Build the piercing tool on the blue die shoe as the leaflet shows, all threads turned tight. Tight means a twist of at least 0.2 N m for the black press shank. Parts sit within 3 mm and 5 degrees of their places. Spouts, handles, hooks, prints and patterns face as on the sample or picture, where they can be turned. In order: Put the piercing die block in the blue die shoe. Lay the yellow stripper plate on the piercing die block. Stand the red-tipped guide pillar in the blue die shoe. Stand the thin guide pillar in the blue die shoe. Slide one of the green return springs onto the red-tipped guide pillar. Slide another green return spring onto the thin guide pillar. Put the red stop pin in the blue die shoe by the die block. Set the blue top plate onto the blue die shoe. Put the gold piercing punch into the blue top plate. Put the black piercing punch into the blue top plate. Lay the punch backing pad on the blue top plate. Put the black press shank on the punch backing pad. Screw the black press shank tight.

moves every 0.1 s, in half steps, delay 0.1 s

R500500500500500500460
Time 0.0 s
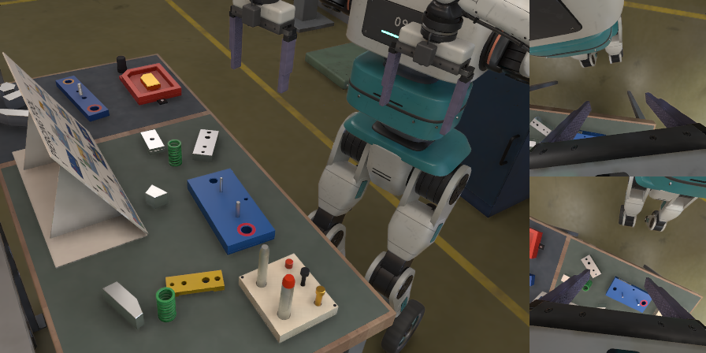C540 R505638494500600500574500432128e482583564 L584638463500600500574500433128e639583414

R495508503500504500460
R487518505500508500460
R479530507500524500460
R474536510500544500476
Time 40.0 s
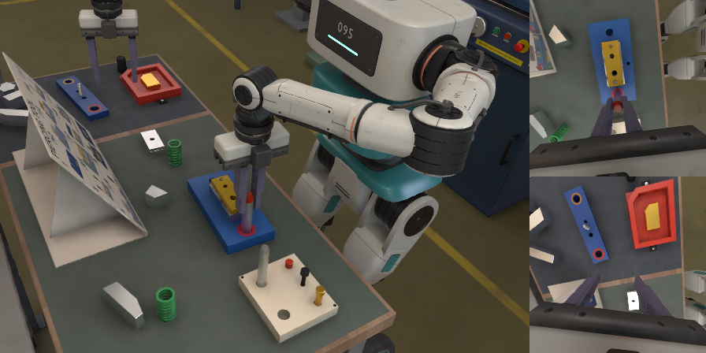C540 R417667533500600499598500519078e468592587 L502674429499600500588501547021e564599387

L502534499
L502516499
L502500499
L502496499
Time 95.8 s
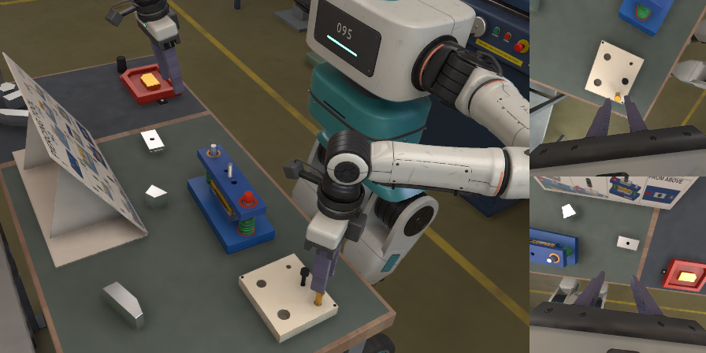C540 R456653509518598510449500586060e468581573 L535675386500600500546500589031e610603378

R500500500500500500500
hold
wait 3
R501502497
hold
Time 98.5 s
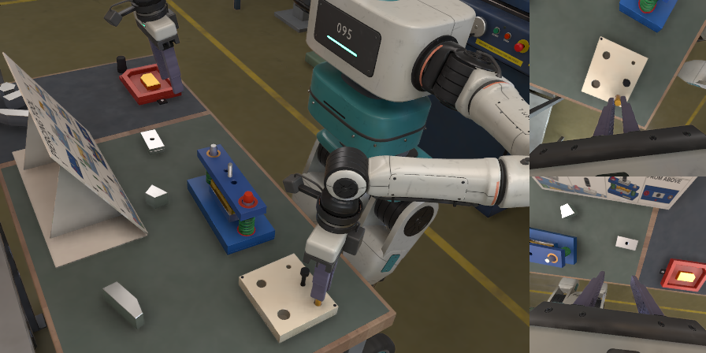C540 R456653509518598511449500586060e468581573 L536682386499600499546501589015e610605378

L500468500
L500446504
L499430514500502500500
L495424540500510500500
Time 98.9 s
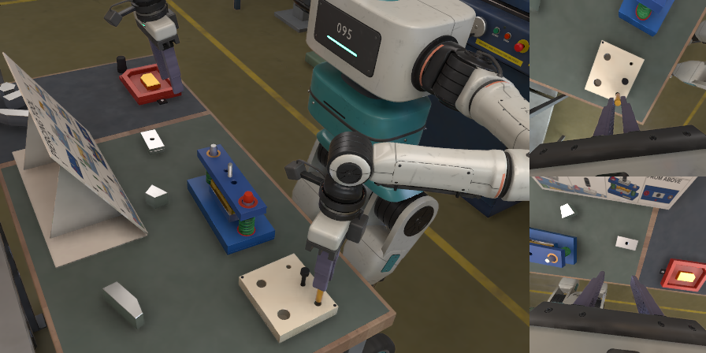C540 R456653509518598511449500586060e468581573 L535674387499600499546501589015e611604378

L493432568500518500500e480468502
L490450588500522500500
L489466598500524500500
L484476601502526499500
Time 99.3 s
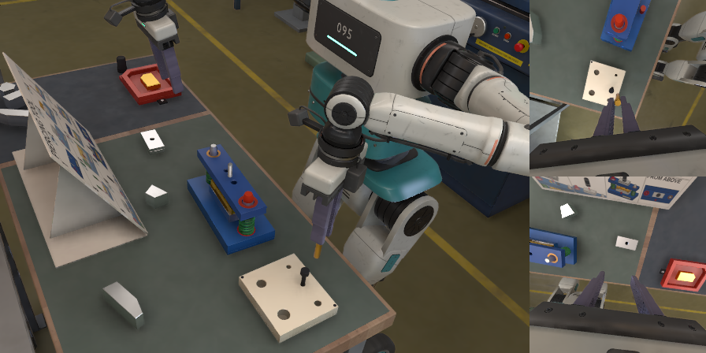C540 R456653509518598511449500586060e468581573 L533660405498600499560502580015e605596379

L474478600502526499500
L459480594502524499500e416462513
L445480586503524501500e409460522
L429478574503526501500
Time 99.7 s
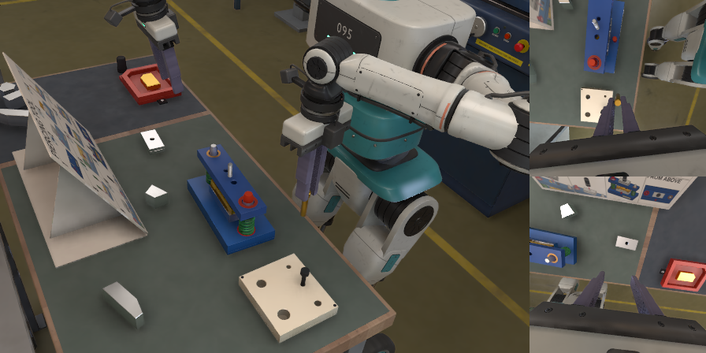C540 R456653509518598511449500586060e468581573 L525655425499600499574501567015e587588382

L419478564501526502500
L411482555501524502500
L407486548501524502500
L412494540501520502500
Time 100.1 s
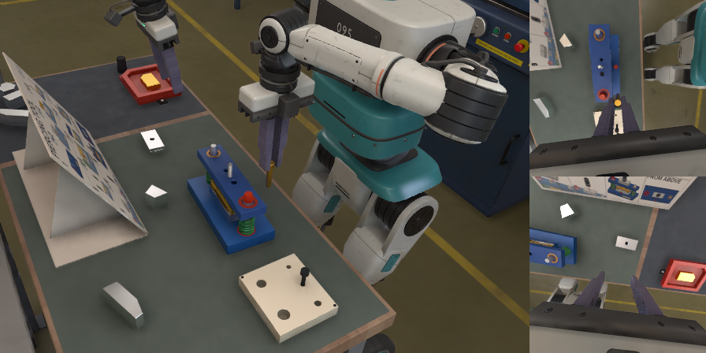C540 R456653509518598511449500586060e468581573 L509651437499600500584501554015e570585388

L426506532499514503500
L450516521499508503500e460502527
L474522510
R500498500 L489514501
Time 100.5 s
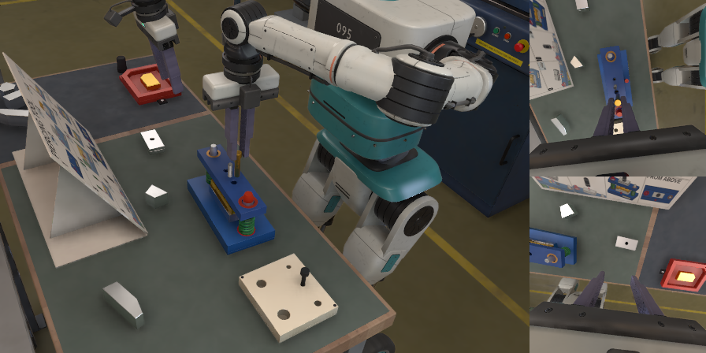C540 R456653509518598511449500586060e468581573 L495653444499600500589501546015e555585396

hold
hold
hold
L500506500
L501510502
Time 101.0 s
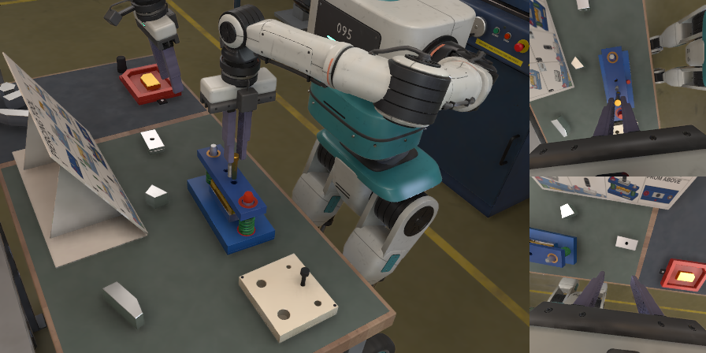C540 R456653509518598511449500586060e468581573 L495655444498600500589501546015e555586397

L501512502499500498500
L500512500
L500514500
L500514500
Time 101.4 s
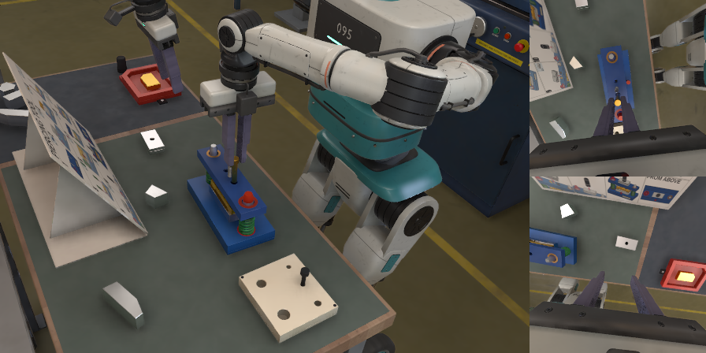C540 R456653509518598511449500586060e468581573 L495657444499600499589501546015e554587397

L500520500
L500528500
L500534500
L500536500
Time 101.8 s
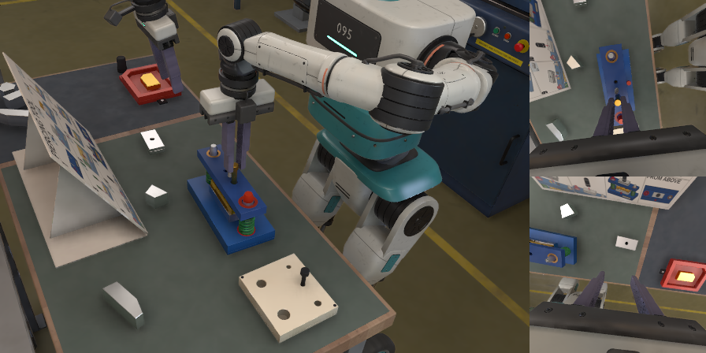C540 R456653509518598511449500586060e468581573 L495663444499600499589501546015e553590397

L502532499
L500524500
L500516500
L500512500
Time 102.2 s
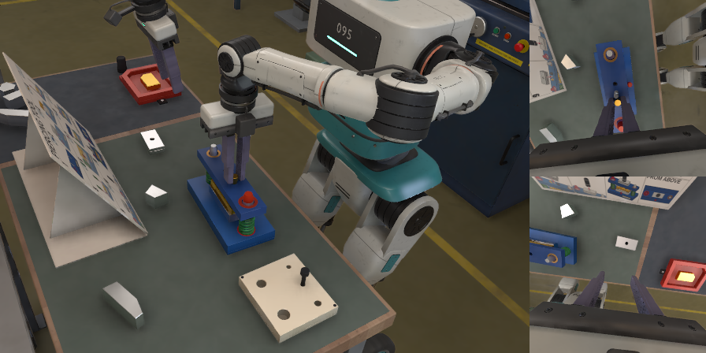C540 R456653509518598511449500586060e468581573 L495669444499600499589501546015e552593396

hold
L500504500
hold
hold
L500504500500500500517
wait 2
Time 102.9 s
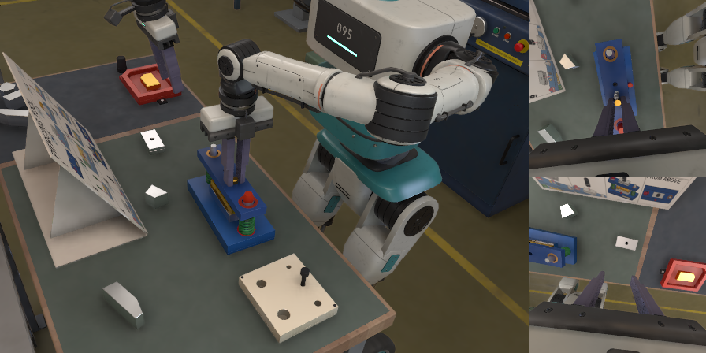C540 R456653509518598511449500586060e468581573 L495670444499600499589501546015e552593396

hold
hold
hold
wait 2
L501486502
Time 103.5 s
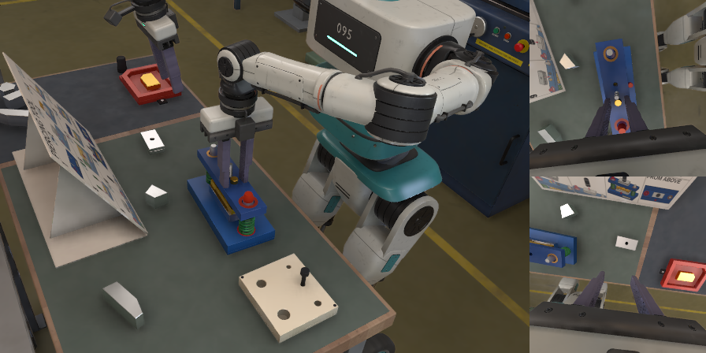C540 R456653509518598511449500586060e468581573 L495670444499600499589501546032e552593396

L503470498
L512450484
L524442466500498500500
L543454441502496499500e562478467
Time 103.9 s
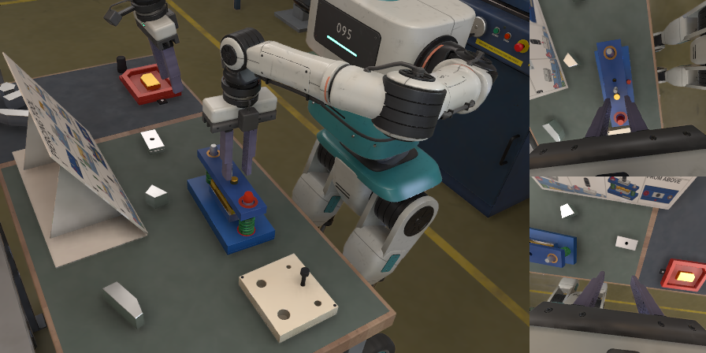C540 R456653509518598511449500586060e468581573 L497661440499600499589501547032e557589394

L557476422502496499500
L564496414501496497500
L566508413499496498500
L564516414499496498500
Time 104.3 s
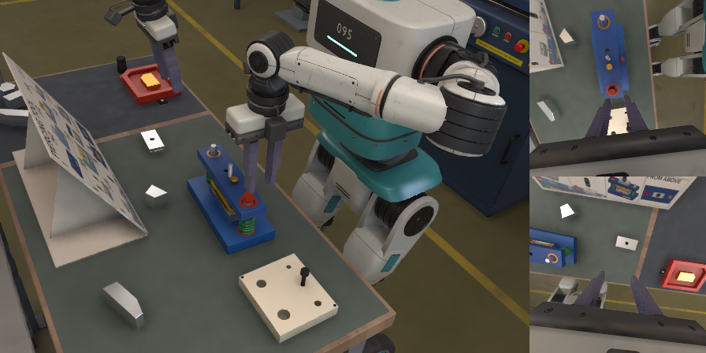C540 R456653509518598511449500586060e468581573 L510658422499600500587501549032e576590384

L564520414499496498500
L563526416499494498500e587524479
L561534420e582522486
L550548433499496498500
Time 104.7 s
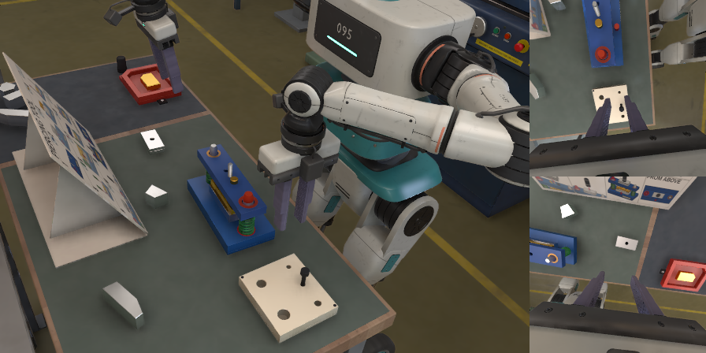C540 R456653509518598510449500586060e468581573 L523663406500600500585500552032e591595379

L536556450
L521550472500498500500
L509538488
L503520496
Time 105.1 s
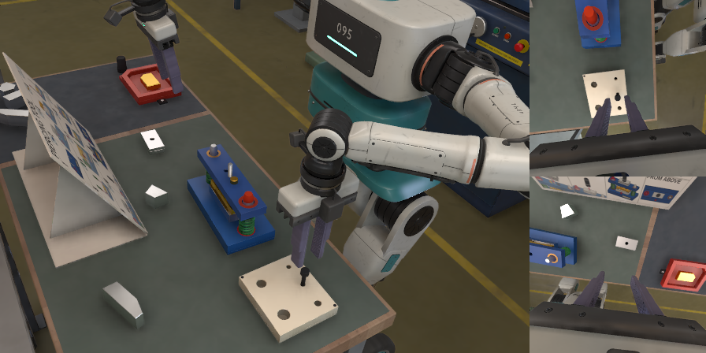C540 R456653509518598511449500586060e468581573 L530675396500600501584500554032e602602378

hold
hold
hold
L498508501499500498500
L498518501
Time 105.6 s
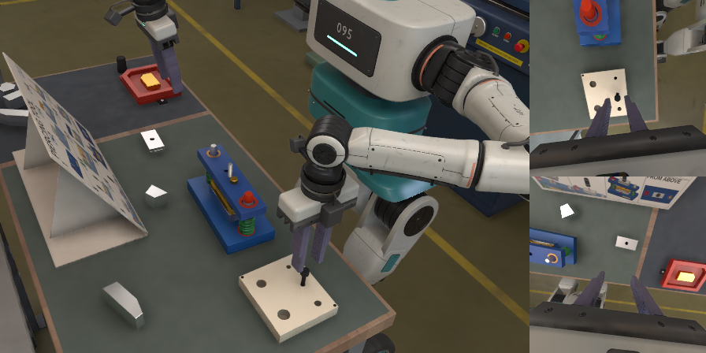C540 R456653509518598511449500586060e468581573 L529675396500600500584500554032e602602378

L500526500
L500526500
L500520500
L500514500
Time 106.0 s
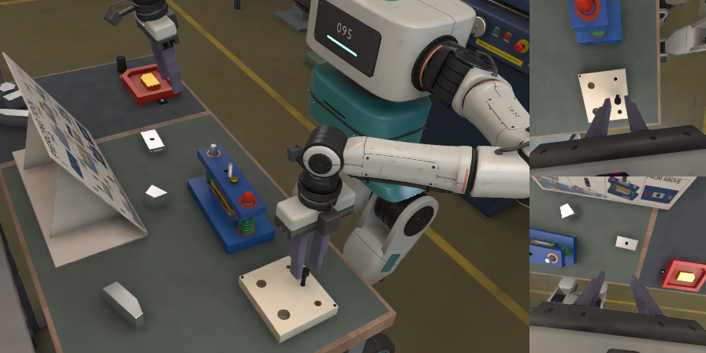C540 R456653509518598511449500586060e468581573 L529681396501600500584500554032e601603378

L500508500
hold
hold
L500500500500500500468
hold
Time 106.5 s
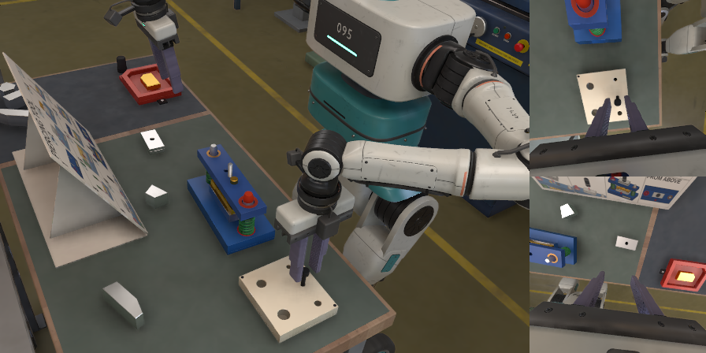C540 R456653509518598511449500586060e468581573 L529682396501600500584500554032e601604378

hold
hold
hold
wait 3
L500484500
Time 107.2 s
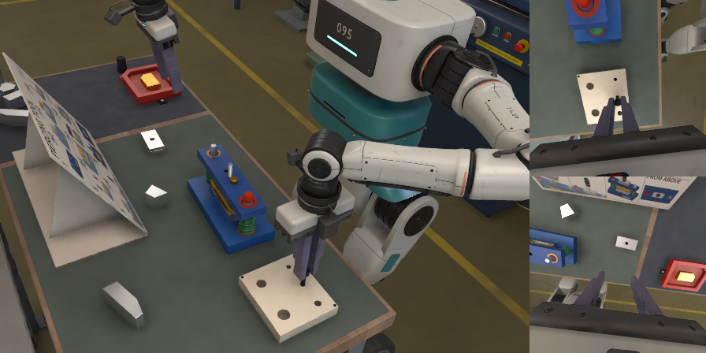C540 R456653509518598511449500586060e468581573 L529682396501600500584499554015e601604378

L499466503
L497442506
L490424515
L476416534e467458507
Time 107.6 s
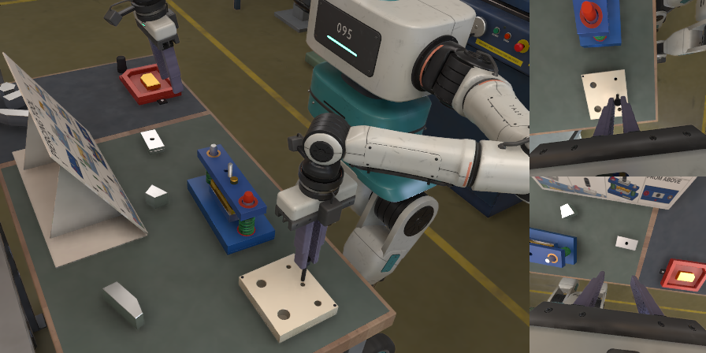C540 R456653509518598511449500586060e468581573 L528670398500600500584500554015e601601378

L463420553501502497500
L452430566
L446442576500504500500
L444450580
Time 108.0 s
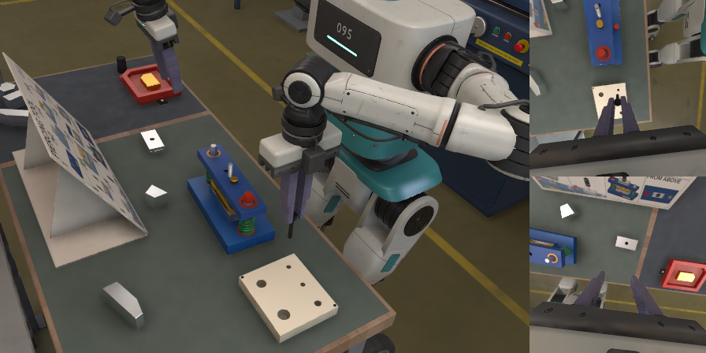C540 R456653509518598511449500586060e468581573 L520656409502600500585499553015e591593380

L442454581501504502500
L440454582e421460540
L440456582500502500500
L441458583500504500500
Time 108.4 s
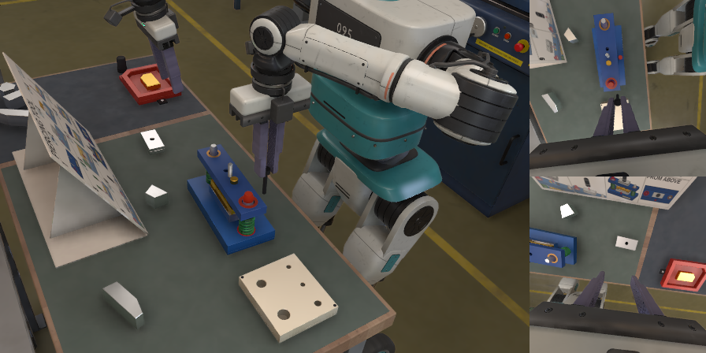C540 R456653509518598511449500586060e468581573 L508646427501600500586499551015e573585387

L441464583
L441486583501504502500
L444512580501504502500
L457546559501504502500e450510537
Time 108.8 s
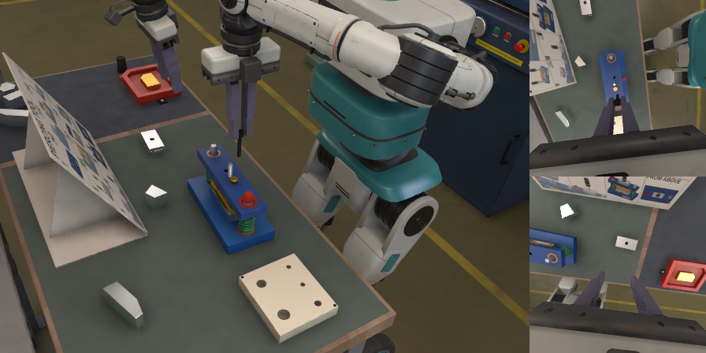C540 R456653509518598511449500586060e468581573 L494642448502600499588499548015e552580403

L474566535
L490562515501502502500
L497544504
L498520501
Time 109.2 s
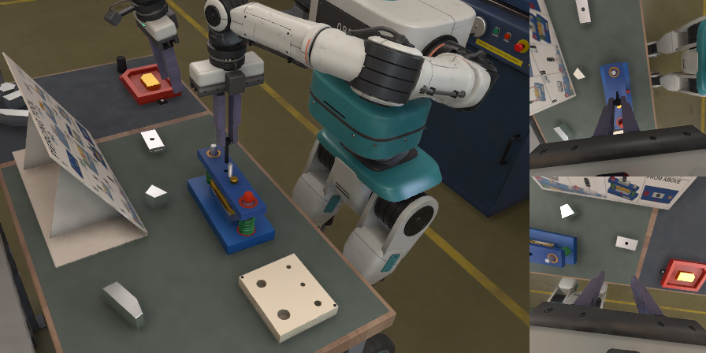C540 R456653509518598511449500586060e468581573 L490654453501600500589499546015e547584405

L500506500
hold
hold
L501504497
L501510497501500502500
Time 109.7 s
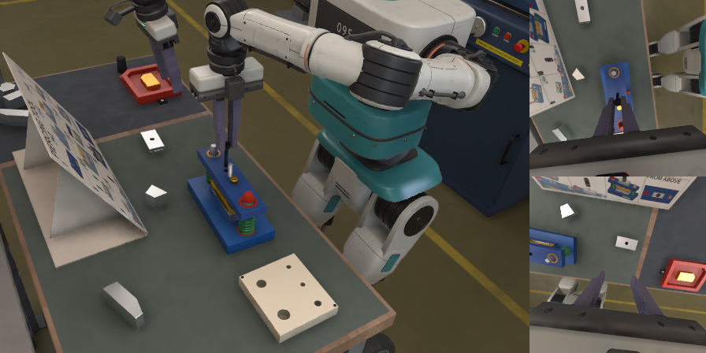C540 R456653509518598511449500586060e468581573 L490655453501600500589499546015e547585405

L502512499
L502512499
L500512500
L500514500
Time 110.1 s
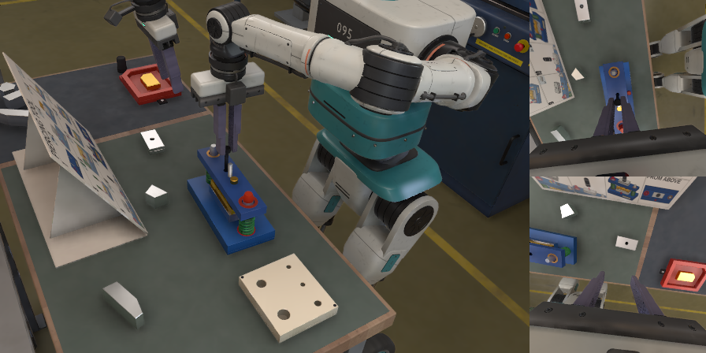C540 R456653509518598511449500586060e468581573 L490658453500600500589500546015e547586404

L500520500
L500528500
L500536500500500500500
L500538500
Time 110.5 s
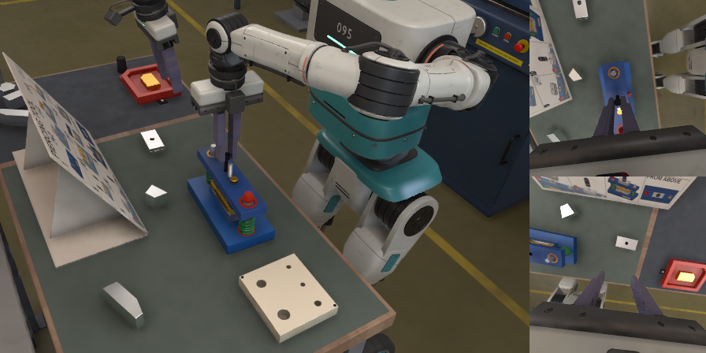C540 R456653509518598511449500586060e468581573 L490664453501600501589499546015e546589403

L500532500
L500522500
L500516500
L500512500
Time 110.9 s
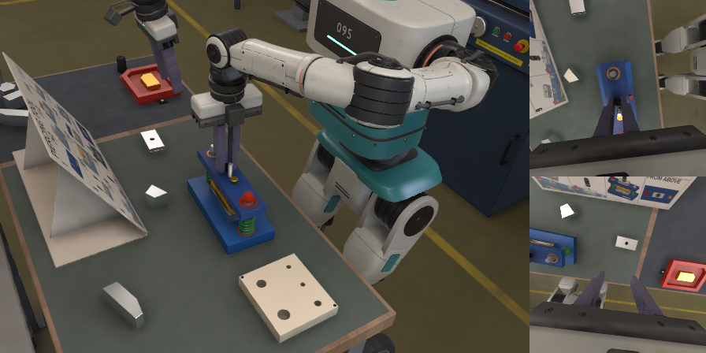C540 R456653509518598511449500586060e468581573 L490669453500600501589499546015e545592403

L500508500
hold
hold
L500504500500500500518
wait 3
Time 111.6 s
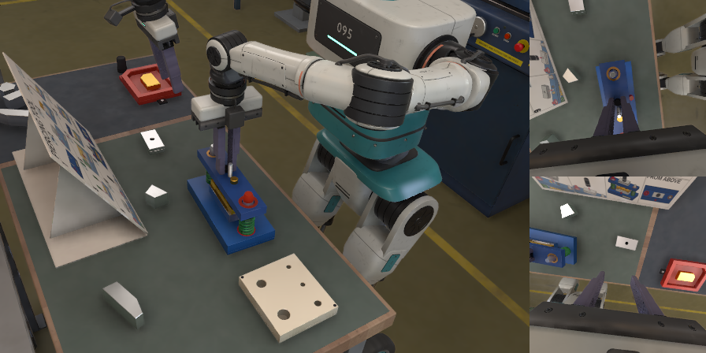C540 R456653509518598511449500586060e468581573 L490670453500600501589499546016e545592403

hold
hold
hold
hold
R495510498498494501500 L499486498
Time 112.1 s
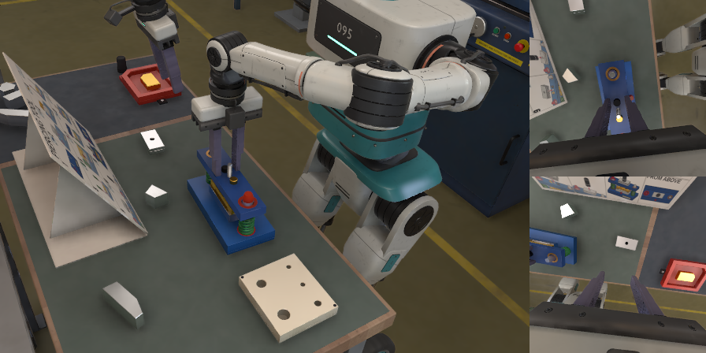C540 R456653509518598511449500586060e468581573 L490670453500600500589500546033e545592403

R488522500498484501500 L503468496500498500500
R484530500497470504500 L509450483500490500500
R481532499497456506500 L518440467500476500500
R480536497494442506500 L530450447500454500500e551466472
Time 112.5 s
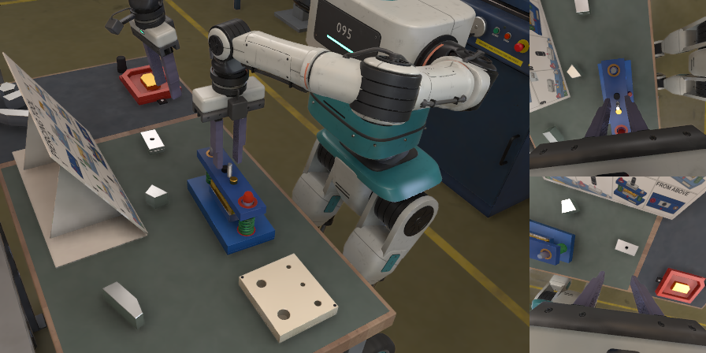C540 R452659509513598512432500573060e466583572 L492660449500600500584500554033e549587400

R479540496492434507500 L538470433500434500500
R478542498491430505500 L544486420502426499500
R477542497491430505500e496516509 L549496412502424499500
R479542496490430503500 L551504407499424498500
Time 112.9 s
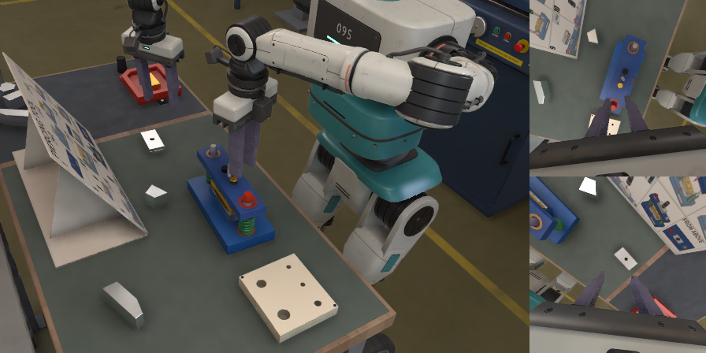C540 R448668508503599510404500529060e465588573 L501656432499600501545499589033e565584391

R481542495489430501500 L553506406499426498500
R481544495491430500500 L553508406499426498500
R484544495491432500500 L553508406499426498500e578508475
R486542496492440498500 L552506404499426498500e576508480
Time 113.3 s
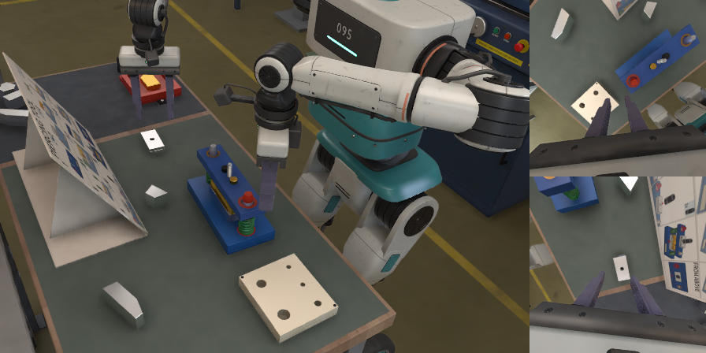C540 R444677507499600503403500477060e464594575 L513658411499600501490499599033e583586383

R487542498492452498500 L551506407499430498500e574514484
R489538497495472498500 L548508413499446498500e562518488
R495530498 L541506426497464499500e557518491
R497518499 L530504444497482499500e538514495
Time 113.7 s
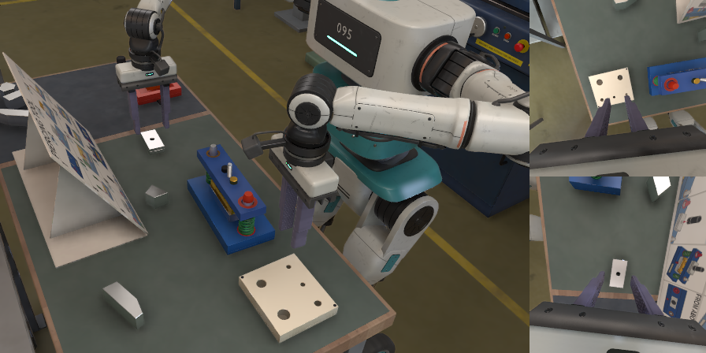C540 R442685507500600500411500455060e463598576 L522659394499600501453499588033e595589381

L521502463e524508498
L511502482
hold
hold
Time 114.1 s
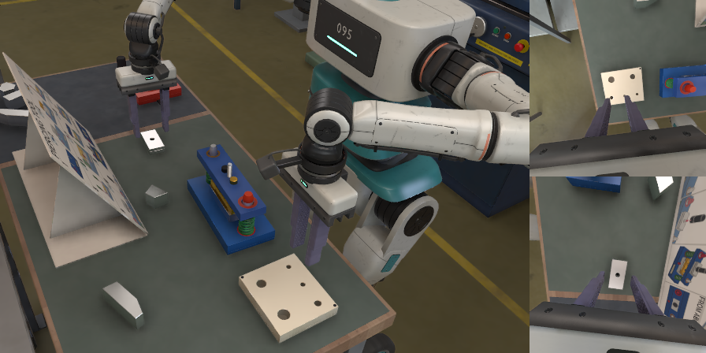C540 R442686506500600500410500456060e463599576 L526660388499600500448500586033e601591380

hold
R500510500
R500522500503498501500
R500532500
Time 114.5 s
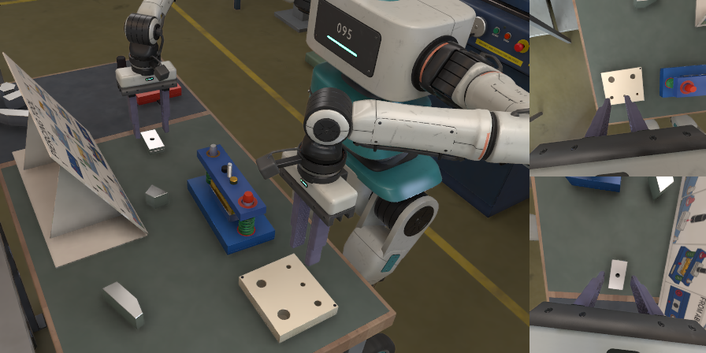C540 R442688507500600500410500456060e463599576 L526659388500600500448500586033e601591380

R500536500500500500500
R500530500
R501520502
R500508500
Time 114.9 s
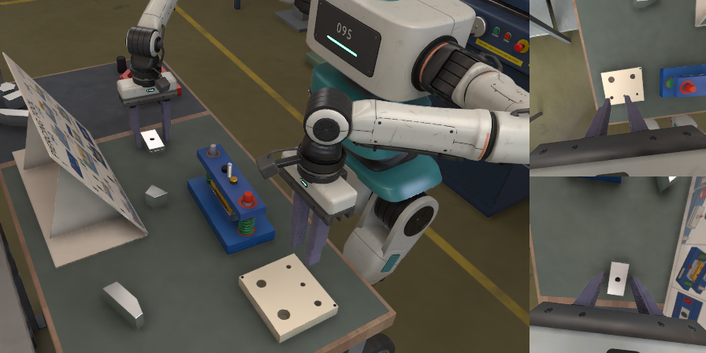C540 R442695507500600500411500455060e462602574 L526659388500600500449500586033e601591380

R500502500 L499500498
R500500500500500500460
R500500500500500500460 L500500500
R500500500500500500460
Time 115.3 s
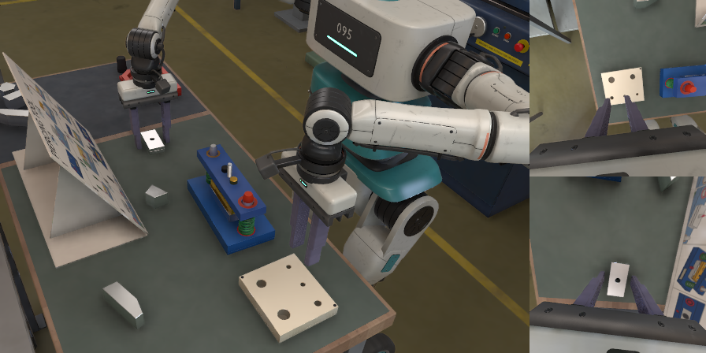C540 R442695506500600500411500455060e462603574 L526659388500600500449500586033e601591380

hold
R500500500500500500460
R500500500500500500490
R500500500500500500490
R500500500500500500490
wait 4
R500484500
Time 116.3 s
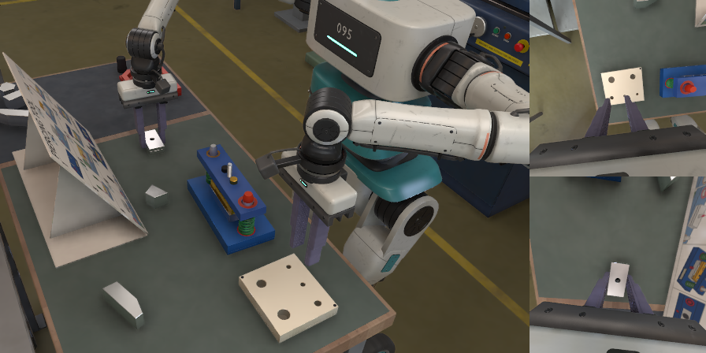C540 R442695506500600500411500455038e462603574 L526659388500600500449500586033e601591380

R501464497
R508436489
R517416481e506458494
R529410465
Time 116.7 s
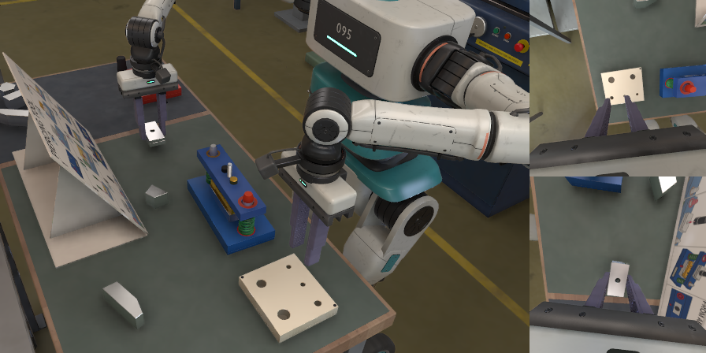C540 R443683504500600500411500455038e463597575 L526659388500600500449500586033e601591380

R543414450
R557428438502498499500
R564438430
R565450424
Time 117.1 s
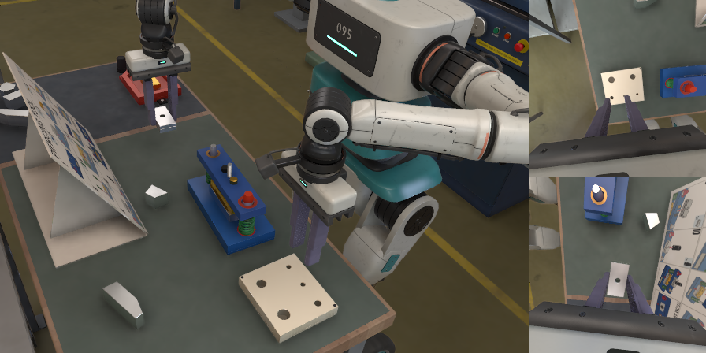C540 R453669494500600501411501455038e463591568 L526659388500600500449500586033e601591380

R569456422e508468429
R569460422e513468426
R569460420498498501500e519470423
R569460422
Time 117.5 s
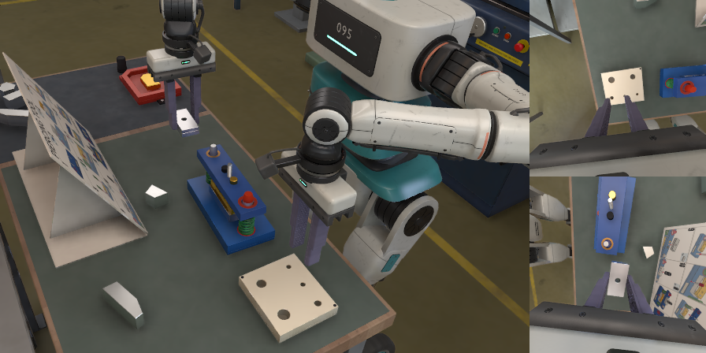C540 R470659474500600501411501454038e466583548 L526660388500600500449500586033e601591380

R570460421
R570466421
R570474421
R563496428
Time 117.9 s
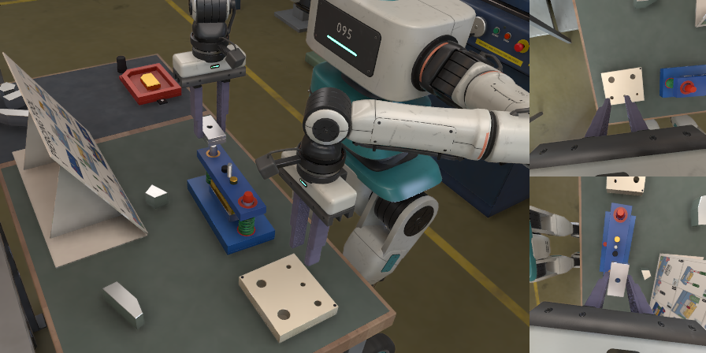C540 R483652459500600501411500454038e471579535 L526659388500600500449500586033e601591380

R553520440
R532532463
R512530484
R501518497
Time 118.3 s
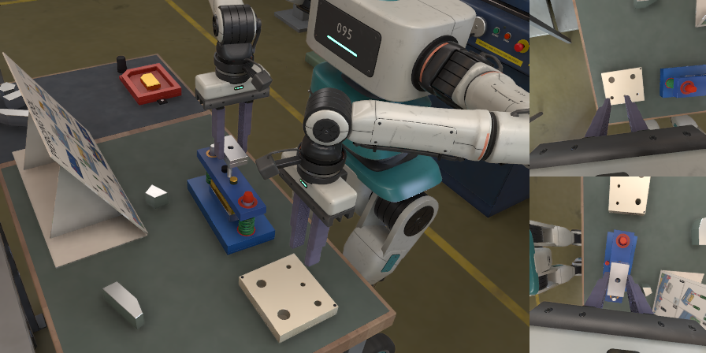C540 R493657448500600501411500454038e476582521 L526660388500600500449500586033e601591380

hold
hold
hold
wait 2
R498502501
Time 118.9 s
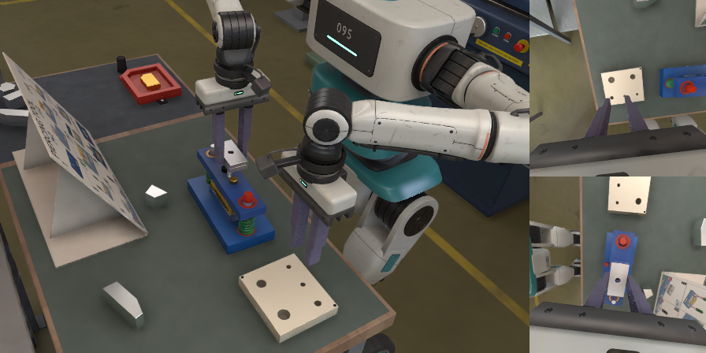C540 R492658448500600501411500454038e476582521 L526659388500600500449500586033e601591380

R498508501
R498512501e502498499
R500512500
R502510499
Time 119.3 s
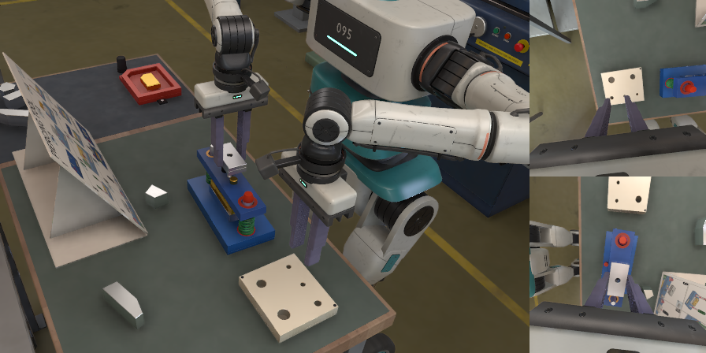C540 R492661448500600501411500454038e476583521 L526660388500600500449500586033e601591380

R500512500
R500518500
R500524500
R500524500
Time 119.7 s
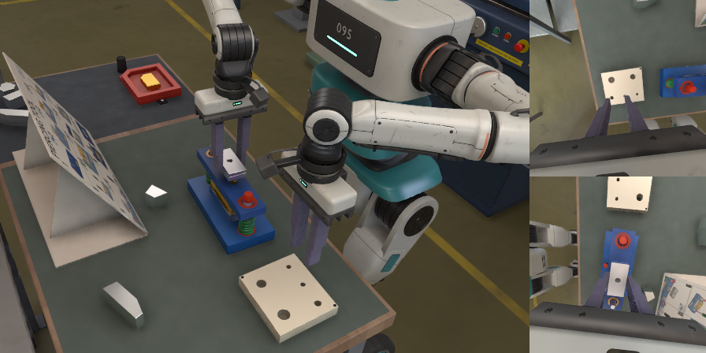C540 R492665448500600501411500454038e476585520 L526659388500600500449500586033e601591380

R500520500
R500514500
R500510500
hold
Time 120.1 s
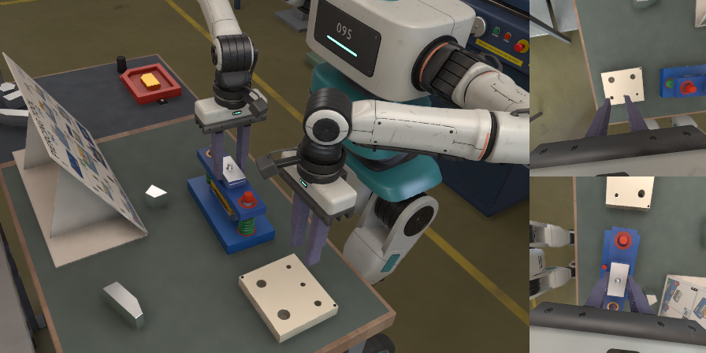C540 R492669448500600501411500454038e475587520 L526659388500600500449500586033e601591380

hold
R501504502500498500522
hold
R500504500500500500500
hold
